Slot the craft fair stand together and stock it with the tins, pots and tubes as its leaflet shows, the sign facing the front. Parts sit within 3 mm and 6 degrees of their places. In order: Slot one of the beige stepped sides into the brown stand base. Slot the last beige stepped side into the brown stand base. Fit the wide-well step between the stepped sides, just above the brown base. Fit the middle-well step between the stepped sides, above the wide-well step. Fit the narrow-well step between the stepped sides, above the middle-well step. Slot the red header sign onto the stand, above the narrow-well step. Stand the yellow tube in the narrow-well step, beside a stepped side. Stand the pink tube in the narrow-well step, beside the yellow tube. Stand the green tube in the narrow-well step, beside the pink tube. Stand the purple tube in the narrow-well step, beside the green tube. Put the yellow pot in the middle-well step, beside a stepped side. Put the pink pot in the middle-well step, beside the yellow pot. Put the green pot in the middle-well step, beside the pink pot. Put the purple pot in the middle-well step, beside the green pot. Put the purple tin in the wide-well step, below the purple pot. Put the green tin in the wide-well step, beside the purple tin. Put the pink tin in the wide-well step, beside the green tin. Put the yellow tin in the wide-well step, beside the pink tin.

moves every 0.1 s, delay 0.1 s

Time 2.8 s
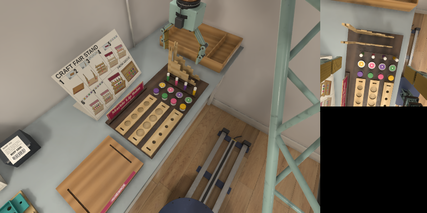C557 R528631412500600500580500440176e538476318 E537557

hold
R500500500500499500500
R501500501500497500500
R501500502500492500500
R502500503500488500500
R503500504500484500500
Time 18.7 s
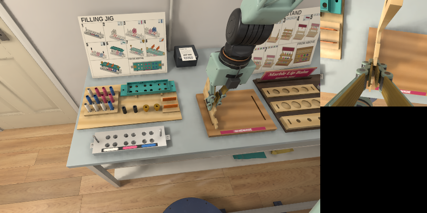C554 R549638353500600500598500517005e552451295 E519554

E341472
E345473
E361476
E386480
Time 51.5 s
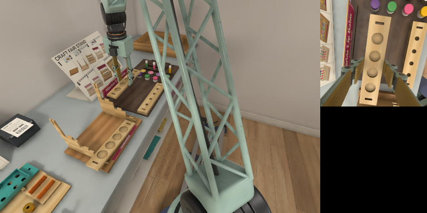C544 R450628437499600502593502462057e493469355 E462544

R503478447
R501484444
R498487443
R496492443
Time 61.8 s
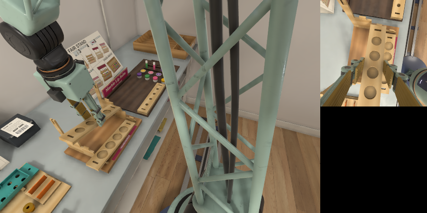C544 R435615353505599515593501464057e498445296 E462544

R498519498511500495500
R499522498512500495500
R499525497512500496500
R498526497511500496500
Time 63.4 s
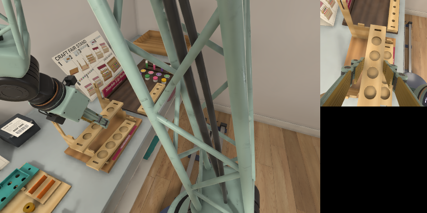C544 R438622356516591539593500464057e486448294 E462544

R529487548500501500500
R528491550500501499500
R526496552501500499500
R524500553501500499500
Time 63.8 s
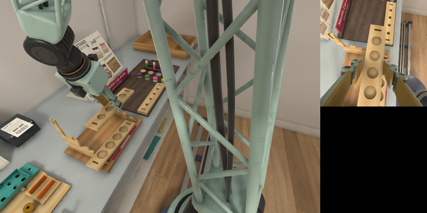C544 R450616375513593535593500463057e498446300 E462544

R521504554501500500500
R518507554500501500500
R516509555
R513512556501501499500
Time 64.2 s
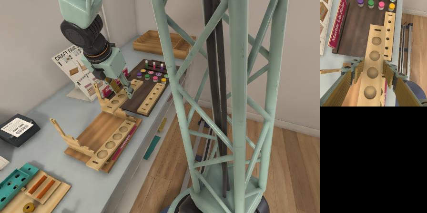C544 R459617397513594531593500463057e499448312 E462544

R509517555501500500500
R507521554501500500500
R505525552501500500500
R503530549501500500500
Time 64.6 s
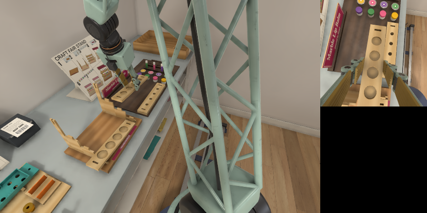C544 R463623420512595529593499462057e496455330 E462544

R501537542501500501500
R500542533
R499539519501500501500
R499532508
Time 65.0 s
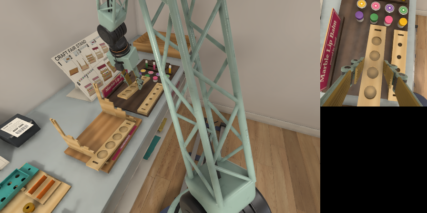C544 R464637437512596527592499462057e491466349 E462544

R499520502499499501500
R499513500498499502500
R499507500496500502500
R499505500495500502500
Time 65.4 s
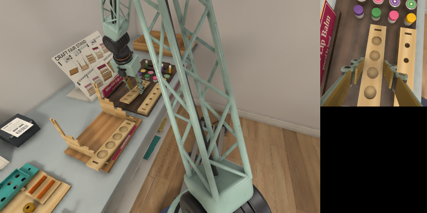C544 R464647440511596526593500462057e489471356 E462544

R500506501494500502500
R501506500495500503500
R501507500495500503500
R500506500495500502500
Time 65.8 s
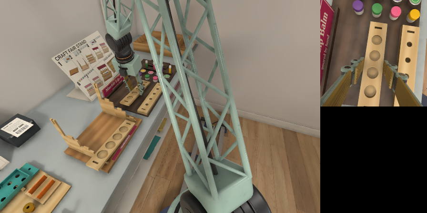C544 R464649440508598520593500462057e490472359 E462544

R500505501495500502500
R500504501496500502500
R501504501496500502500
R500504501
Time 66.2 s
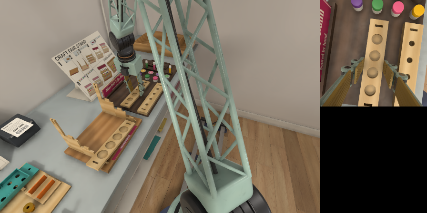C544 R464651440506599515593500462057e491474362 E462544

R500503500497500501500
hold
R500502500
hold
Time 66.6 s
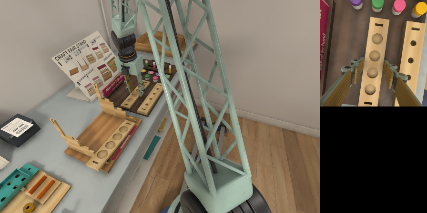C544 R464652440505599512593500462057e491475364 E462544

R500501500
hold
R500500500499500500510
hold
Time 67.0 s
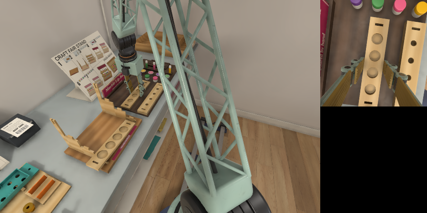C544 R464652440505599512593500462057e491476364 E462544

hold
hold
R500499500
R500494500
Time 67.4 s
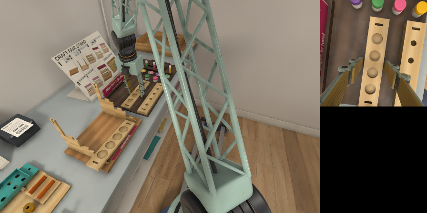C544 R464652440505599511593499462068e491476364 E462544

R500487498
R502476490500500501500
R503469480499500501500
R505467466498500501500
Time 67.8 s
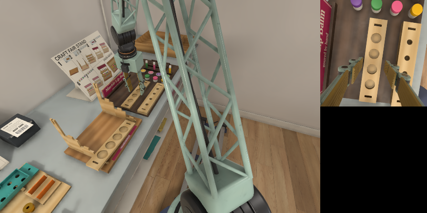C544 R465645438504599511592500462068e493473361 E462544

R505473456497500501500
R505479449496500501500
R504482447495500501500
R502485446494500501500
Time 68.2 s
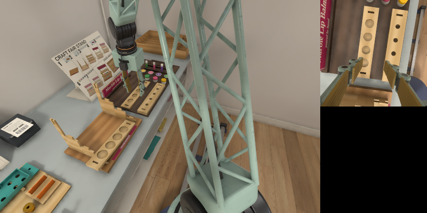C544 R467634420502600509593501462067e498462345 E462544

R500486444494500501500
R497489444494500501500
R495491444493500501500
R492492445493500502500
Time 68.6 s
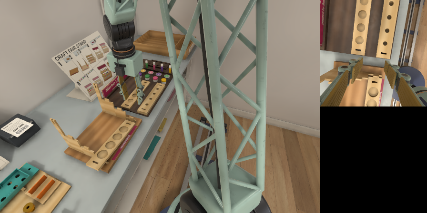C544 R466629397501600505593501462067e502454330 E462544

R490493445493500502500
R487496444493500502500
R484499445493500502500
R481502446493500502500
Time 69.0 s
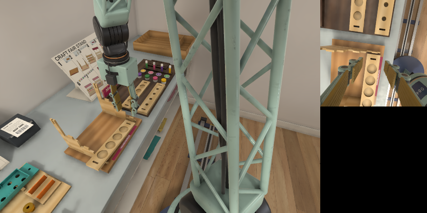C544 R462627374499600499593501462068e504449317 E462544

R479505448493499502500
R479512454493499502500
R481517463494500502500
R488518477
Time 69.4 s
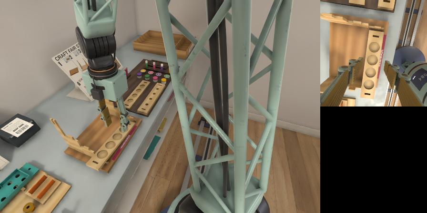C544 R454630354498600493593500463068e501447310 E462544

R494515489496500502500
R499509496
hold
hold
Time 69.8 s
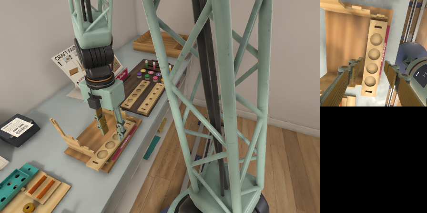C544 R451635350497599490593500463068e496449313 E462544

hold
R499506500
R498511499499501501500
R498519498
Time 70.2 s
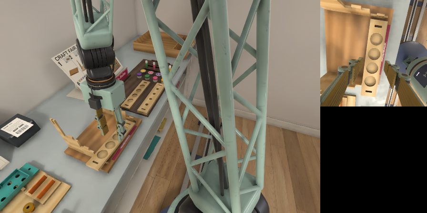C544 R451636350496599489593500463067e495450314 E462544

R499522498
R499519498
R499513498500500500500
hold
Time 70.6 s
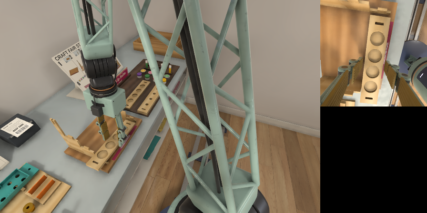C544 R451644349495599488592500462068e490454320 E462544

hold
hold
R500500500500500500460
R500501500500500500460
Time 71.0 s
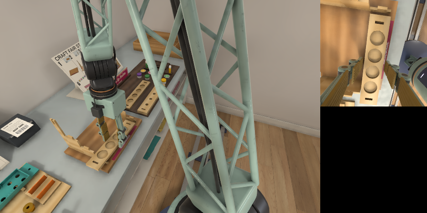C544 R450645348495599488592500462068e489454321 E462544

R500500500500500500460
R500500500500500500460
R500500500500500500490
R500500500500500500490
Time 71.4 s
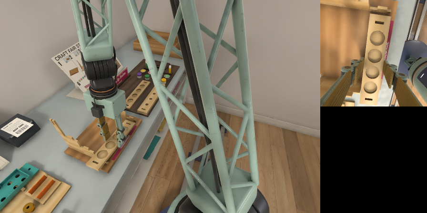C544 R450645348495599488592500462057e488454321 E462544

R500500500500500500490
hold
hold
hold
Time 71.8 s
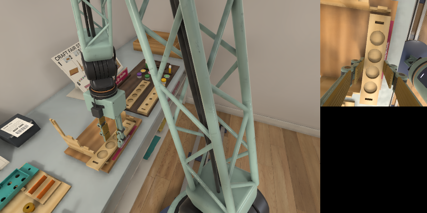C544 R450645348495599488592500462057e488454322 E462544

hold
R500494500
R500487500
R500478500
R501473501
R503469506503500499500
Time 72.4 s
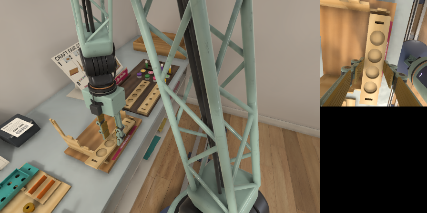C544 R450640348495599489592500462057e492452317 E462544

R505473513506500497500
R507495515507500496500
R507520516507500496500
R504528511506500497500
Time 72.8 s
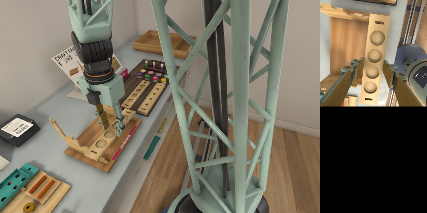C544 R452631353497600495592500462057e499448310 E462544

R502519504
R501508500
hold
hold
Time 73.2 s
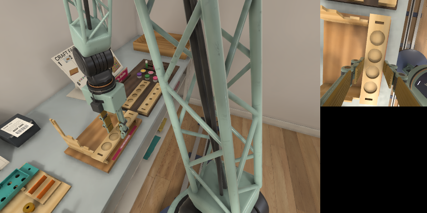C544 R454639355500600500592500462057e493451315 E462544

hold
R500504499
R499507499
R499508500
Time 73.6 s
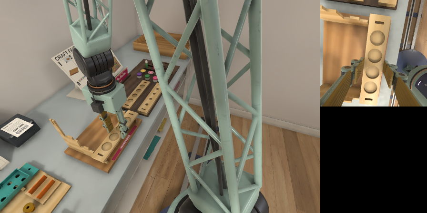C544 R454640355500600500592500462057e492451315 E462544

R500507500
R500507500
R500508500
R500508500
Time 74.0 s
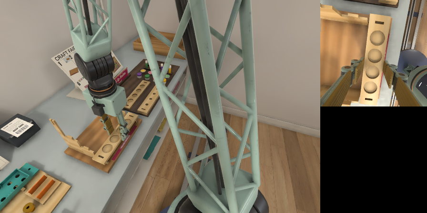C544 R454643355500600500592500462057e490453318 E462544

R500508500
R500505500
hold
hold
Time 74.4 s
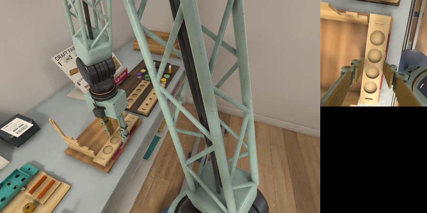C544 R453646355500600500592500462057e488454320 E462544

hold
R500502500500500500510
hold
hold
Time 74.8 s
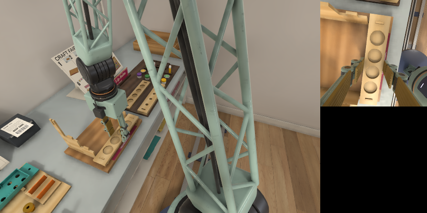C544 R453646355500600500592500462059e488454320 E462544

hold
R500497500
R500491500
R502482503
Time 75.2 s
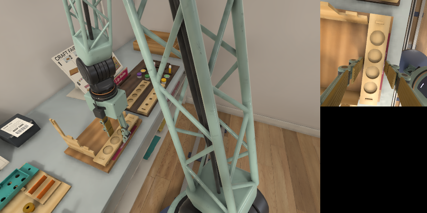C544 R454645355500600500592500462067e488454320 E462544

R505471508
R509467519
R515471531
R519480542
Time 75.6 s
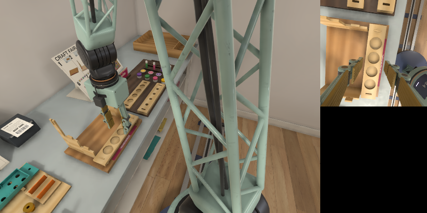C544 R456634360499600501592501462067e497449314 E462544

R521486548
R519492551
R516497553
R513500554
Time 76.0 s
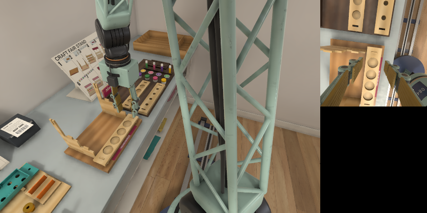C544 R464628380498600499592501462067e503449319 E462544

R510502554
R507504555502500498503
R504506555
R502509555
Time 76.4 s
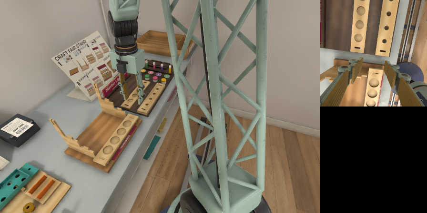C544 R468629402499600498592500462067e504454332 E462544

R500510554
R497512554
R495514553
R494516549
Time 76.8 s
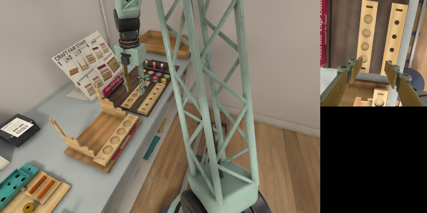C544 R467633424500600498592499462070e501462348 E462544

R494519544
R494519533
R496517519
R498511508
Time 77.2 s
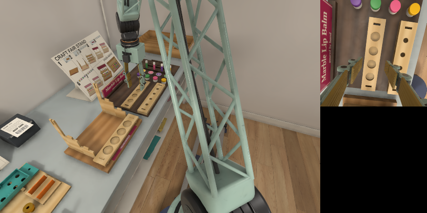C544 R465640440501600498592499462070e497472362 E462544

hold
R500501501
hold
hold
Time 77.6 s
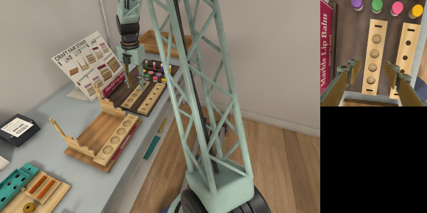C544 R464642441500600500592500462070e496474364 E462544

R500505500
R500511500
R500520500
R500524500
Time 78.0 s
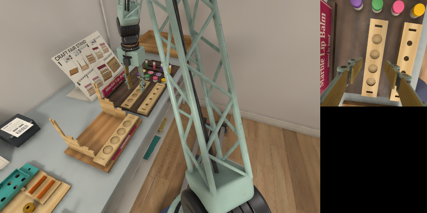C544 R464645441500600500592500462070e496475365 E462544

R500521500
R500513500
R500505500
hold
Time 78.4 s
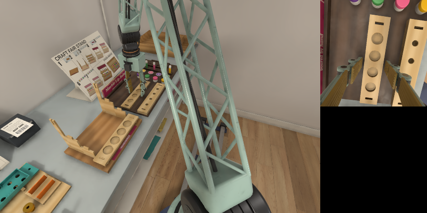C544 R464652441500600500592500462070e494478369 E462544

hold
R500499500500499500460
R500500500500499500460
R500500500500500500460
hold
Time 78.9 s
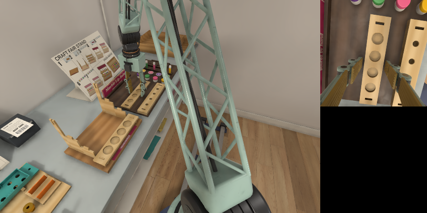C544 R464652441500600500593500463070e494479369 E462544

R500500500500500500460
R500500500500500500490
R500500500500500500490
R500500500500500500490
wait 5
R500494500
